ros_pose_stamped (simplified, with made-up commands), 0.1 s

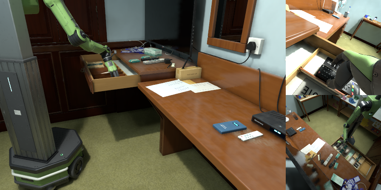R 321 -478 731, 25 -9 -97, -78 -60 -14, 44, tips 16 20 124, 24 80 125, 7 79 125, -10 43 56. Base. Camera -1081 -1029 1226, 89 21 -39, 23 -97 0
pose: {position: {x: 0.3213, y: -0.4784, z: 0.7312}, orientation: {x: -0.886, y: 0.445, z: -0.131, w: 0.016}}
gripper: {position: 0.0444}
thumb: {thumb_x: 0.0164, thumb_y: 0.0201, thumb_z: 0.1237}
index: {index_x: 0.0240, index_y: 0.0798, index_z: 0.1255}
middle: {middle_x: 0.0067, middle_y: 0.0793, middle_z: 0.1251}
ring: {ring_x: -0.0103, ring_y: 0.0431, ring_z: 0.0560}
base: {forward: 0.0000, left: 0.0000, turn_left: 0.000}

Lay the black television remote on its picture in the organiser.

pose: {position: {x: 0.3217, y: -0.4784, z: 0.7314}, orientation: {x: -0.886, y: 0.444, z: -0.131, w: 0.016}}
gripper: {position: 0.0563}
thumb: {thumb_x: 0.0154, thumb_y: 0.0101, thumb_z: 0.1247}
index: {index_x: 0.0240, index_y: 0.0818, index_z: 0.1255}
middle: {middle_x: 0.0067, middle_y: 0.0813, middle_z: 0.1251}
ring: {ring_x: -0.0103, ring_y: 0.0421, ring_z: 0.0610}
base: {forward: 0.0001, left: 0.0000, turn_left: 0.000}
